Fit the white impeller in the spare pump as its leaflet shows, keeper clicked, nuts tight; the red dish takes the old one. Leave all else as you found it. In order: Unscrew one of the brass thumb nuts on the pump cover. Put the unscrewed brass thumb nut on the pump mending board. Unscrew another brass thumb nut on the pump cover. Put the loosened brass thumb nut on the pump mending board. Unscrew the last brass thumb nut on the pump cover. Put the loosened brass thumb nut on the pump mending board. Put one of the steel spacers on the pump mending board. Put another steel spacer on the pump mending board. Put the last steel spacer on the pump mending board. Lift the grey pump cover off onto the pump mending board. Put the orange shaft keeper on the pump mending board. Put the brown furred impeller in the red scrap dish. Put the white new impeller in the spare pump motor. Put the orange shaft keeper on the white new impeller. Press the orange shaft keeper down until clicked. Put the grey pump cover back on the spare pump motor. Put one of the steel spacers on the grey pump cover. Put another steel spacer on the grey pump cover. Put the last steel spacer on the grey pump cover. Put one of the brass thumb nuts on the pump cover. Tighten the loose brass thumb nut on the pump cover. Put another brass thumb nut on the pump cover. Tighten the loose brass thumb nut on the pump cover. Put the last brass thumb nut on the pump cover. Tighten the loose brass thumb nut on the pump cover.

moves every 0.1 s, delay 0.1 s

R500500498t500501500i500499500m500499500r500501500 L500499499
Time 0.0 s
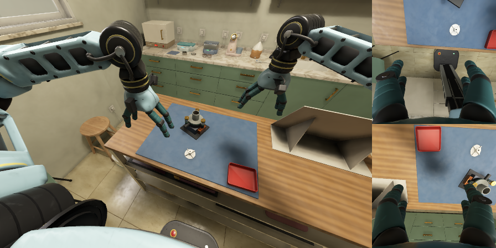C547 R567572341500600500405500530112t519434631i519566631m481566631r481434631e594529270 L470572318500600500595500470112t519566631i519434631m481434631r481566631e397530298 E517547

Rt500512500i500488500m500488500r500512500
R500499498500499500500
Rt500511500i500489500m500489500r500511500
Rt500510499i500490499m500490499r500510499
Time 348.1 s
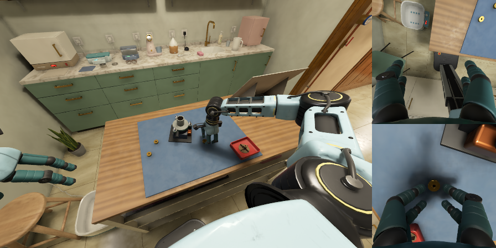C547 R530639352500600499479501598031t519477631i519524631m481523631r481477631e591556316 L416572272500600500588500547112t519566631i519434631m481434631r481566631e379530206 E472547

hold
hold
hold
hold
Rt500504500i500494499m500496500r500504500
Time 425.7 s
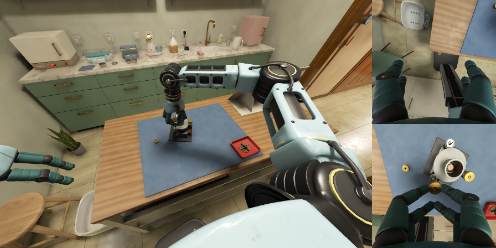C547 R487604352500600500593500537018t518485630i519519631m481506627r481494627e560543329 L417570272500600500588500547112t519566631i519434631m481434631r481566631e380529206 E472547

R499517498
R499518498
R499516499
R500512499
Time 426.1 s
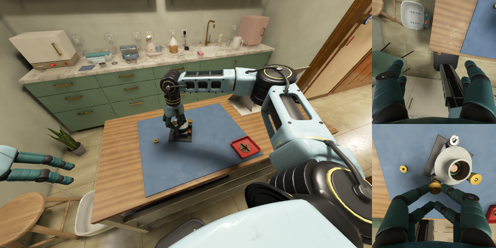C547 R486610352500600500593500537018t518485630i519519631m481506627r481494627e559546330 L417570272500600500588500547112t519566631i519434631m481434631r481566631e380529206 E472547

R501509499
R501507499t500512496i500478491
R501507499
R501506499
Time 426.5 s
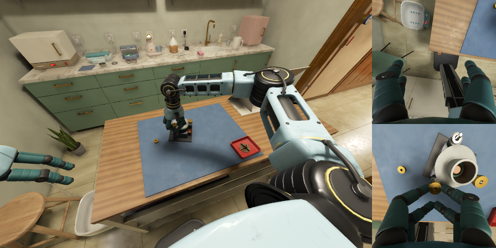C547 R486613352500600500593500537018t518485631i519519631m481506627r481494627e559547330 L417570272500600500588500547112t519566631i519434631m481434631r481566631e380529206 E472547

R501505499
R501503499
hold
hold
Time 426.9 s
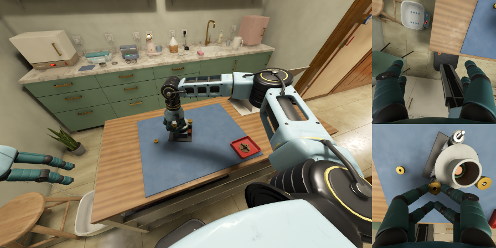C547 R486615352500600500593500537018t518485631i519518631m481506627r481494627e559547330 L417570272500600500588500547112t519566631i519434631m481434631r481566631e380529206 E472547

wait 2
R497501499500522500500
R493501499500543500500
R491501499500560500500
R490501501500565500500e488497501
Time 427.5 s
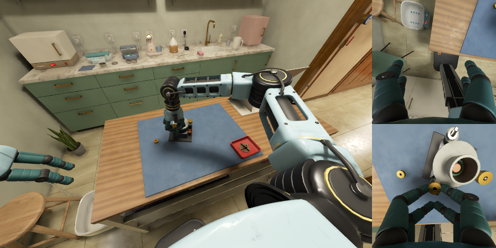C547 R485615352500600500600500510017t518485631i519518631m481506627r481494627e557548331 L417570272500600500588500547112t519566631i519434631m481434631r481566631e380529206 E472547

R491501503500566500500
R491501505500567500500
R493501507500567500500
R494501508500567500500
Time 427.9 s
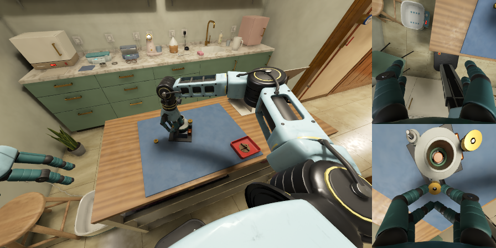C547 R482615353500600500579500438017t518485631i519518631m481506627r481494627e554547331 L417571272500600500588500547112t519566631i519434631m481434631r481566631e380529206 E472547

R496501509500567500500
R498501509500563500500
R500501507500545501500
R501501503500525501500
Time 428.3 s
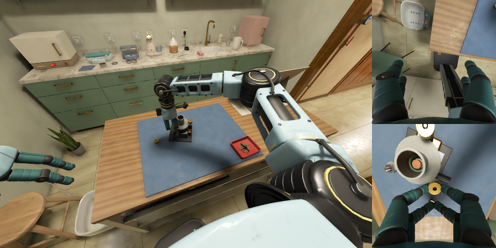C547 R480615356501600500516500401017t518485631i519518631m481506627r481494627e551547331 L417571272500600500588500547112t519566631i519434631m481434631r481566631e380529206 E472547

hold
hold
hold
hold
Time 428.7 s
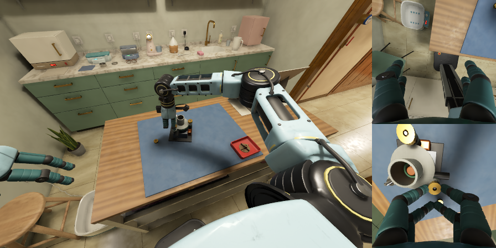C547 R480615357500600500502500400017t518485631i519518631m481506627r481494627e551547331 L417570272500600500588500547112t519566631i519434631m481434631r481566631e380529206 E472547

R501500498500499500500t500506497i500489496m500496498r500504498
R501500497500495500500t500501500i500501500m500499500r500499500e498498500
R502500494500477500500t500498500i500502500m500502500r500498500e500498500
R503500491500457500500t500496500i500504500m500504500r500496500e502499500
R504499489500443500500t500494500i500506500m500510502r500492502e504500500
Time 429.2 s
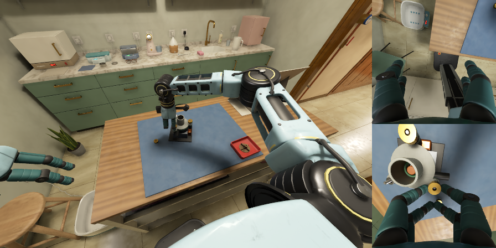C547 R481615356501600500515500401022t518482631i519520631m481507627r481492627e552546331 L417570272500600500588500547112t519566631i519434631m481434631r481566631e380529206 E472547

R505499490500437500500t500495500i500505500m500512503r500489503e505502500
R507499491500435500500t501496500i500501500m500511503r500489503e507502500
R509499493500434500500t501499500m500508502r500492502e510500499
R510500495500434500500r500495501
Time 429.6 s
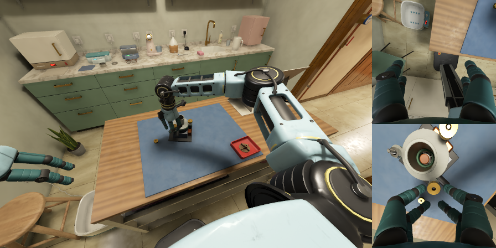C547 R482615353501600500577500436032t518476631i519524631m481518630r481482630e555547331 L417570272500600500588500547112t519566631i519434631m481434631r481566631e380529206 E472547

R511500496500434500500t500501500m500503501r500497501
R511499498500434500500
R511499499500438500500
R508500500500456500500
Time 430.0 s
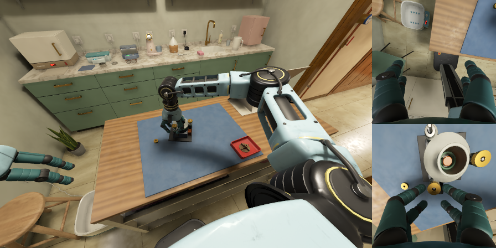C547 R485615352500600500600500507030t519477631i519523631m481522631r481478631e558547330 L417570272500600500588500547112t519566631i519434631m481434631r481566631e380529206 E472547

R505500500500476500500
hold
hold
hold
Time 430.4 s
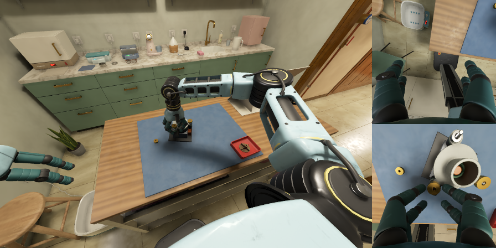C547 R487615352500600500593500536030t519477631i519523631m481522631r481478631e559547330 L417570272500600500588500547112t519566631i519434631m481434631r481566631e380529206 E472547

hold
Rt500505500i500495500m500495500r500505500
R500499499500501500500
R500499499500502500500t500505500i500495500m500495500r500505500
Rt499500500i500495500m500495500r500505500
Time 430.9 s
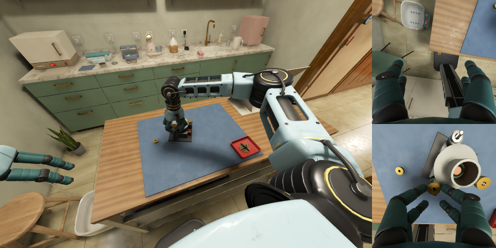C547 R487615352500600500594500535023t519481631i519520631m481518631r481482631e559547330 L417570272500600500588500547112t519566631i519434631m481434631r481566631e380529206 E472547

R501500499500502500500t500503499i500495498m500496499r500504499
R500500499500506500500t500508497i500487495m500490496r500510496
R497500498500523500500t500513495i500481492m500484493r500516493
R494501498500542500500t500514495i500481492m500485493r500515493
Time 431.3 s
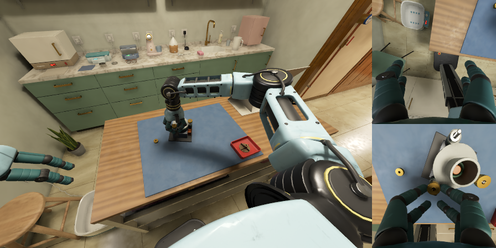C547 R486615352500600500596500527020t518482631i519517631m481509628r481491628e559548330 L417570272500600500588500547112t519566631i519434631m481434631r481566631e380529206 E472547

R491500499500556500500t500514495i500481492m500489495r500511495e489496501
R491500500500563500500i500481492
R491500502500565500500
R491500504500565500500
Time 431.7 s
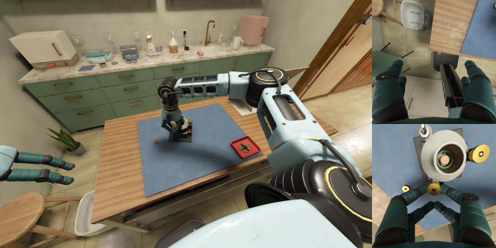C547 R483615352501600500592499461018t518483630i519517631m481506627r481494627e555547331 L417570272500600500588500547112t519566631i519434631m481434631r481566631e380529206 E472547

R493500506500565500500
R494500507501565500500
R496500508501565500500
R497500508501561500500
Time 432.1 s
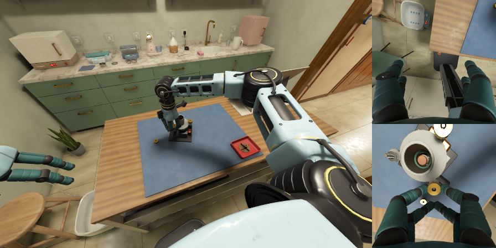C547 R481615355501600500540500408018t518483630i519517631m481506627r481494627e552547331 L417570272500600500588500547112t519566631i519434631m481434631r481566631e380529206 E472547

R499500506500544501500
R500500503500524501500
hold
R500500499500502500500
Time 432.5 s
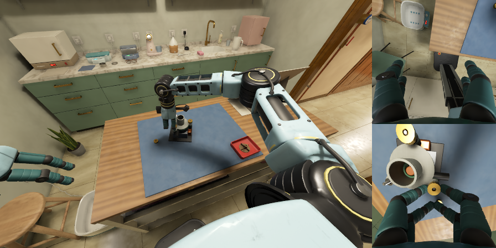C547 R480615357500600500502500400018t518483630i519517631m481506627r481494627e551547331 L417570272500600500588500547112t519566631i519434631m481434631r481566631e380529206 E472547

hold
hold
R501499499500499500500t500507498i500490497m500496498r500504498
R501498498500495500500t499500500i500501500m500501500r500501500
R501498495500478500500t500498500i500502500m500502500r500498500
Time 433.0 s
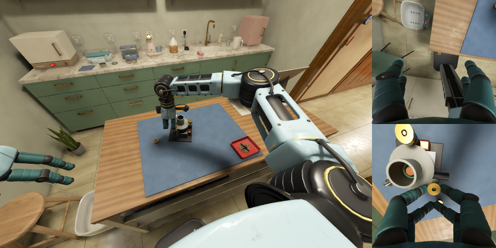C547 R480615357501600500503500400019t518483631i519518631m481506627r481494627e551547331 L417570272500600500588500547112t519566631i519434631m481434631r481566631e380529206 E472547

R502499492500458500500t500496500i500504500m500504500r500496500e501498500
R504499490500443500500t500496500r500496500e506498499
R506499490501436500500m500503500e506500500
R508499491500435500500t501500500m500508502r500492502e510501499
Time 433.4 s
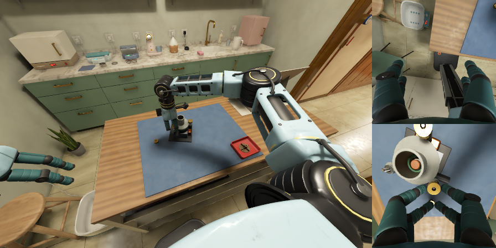C547 R481615354501600500548500412027t518478631i519521631m481510627r481490627e553546331 L417570272500600500588500547112t519566631i519434631m481434631r481566631e380529206 E472547

R509499493500434500500t501500500m500509503r500490503e508502500
R510500495500434500500m500510503r500490503e510500499
R510500496500434500500r500493502
R511500498500434500500m500505501r500496501
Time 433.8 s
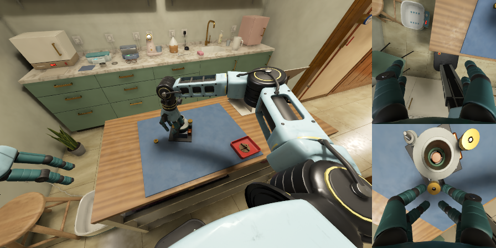C547 R484615352500600501595500470028t519478631i519522631m481519630r481481630e556547330 L417570272500600500588500547112t519566631i519434631m481434631r481566631e380529206 E472547

R511499499500438500500m500503501r500497501
R509499500500456500500
R505500500500476500500
hold
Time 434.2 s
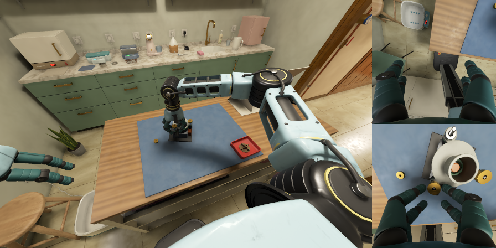C547 R487615352500600501595500533028t519478631i519522631m481522631r481478631e559547330 L417570272500600500588500547112t519566631i519434631m481434631r481566631e380529206 E472547

hold
hold
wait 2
Rt500504500i500495500m500495500r500505500
R501499499500501500500
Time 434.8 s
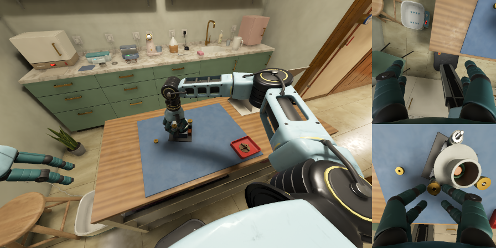C547 R487615352500600500593500536028t519478631i519522631m481522631r481478631e559547330 L417570272500600500588500547112t519566631i519434631m481434631r481566631e380529206 E472547

R500499499500502500500t500504500m500495500r500505500
Ri500500501m500495500r500505500
R500499499500502500500i500495499m500496499r500504499
R500500499500506500500t500507497i500487495m500490496r500510496
